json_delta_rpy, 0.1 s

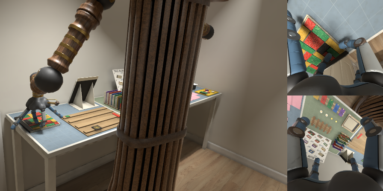R 535 -401 1246, 0 0 -100, 0 100 0, 195, tips 0 -110 179, 109 0 179, 0 109 179, -109 0 179. L 407 466 838, 1 0 -100, -97 -24 0, 40, tips 0 29 172, 144 0 160, 0 -30 172, -145 0 159. Base. Camera -937 681 1470, 77 -56 -29, -56 -82 11

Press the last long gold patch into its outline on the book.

{"right": {"position": {"x": -0.4, "y": 0.0, "z": 0.2}}, "left": {"position": {"x": 5.6, "y": 4.4, "z": 19.6}, "grip": 0.50, "thumb": {"thumb_x": 0.0, "thumb_y": 3.4, "thumb_z": 1.3}}}
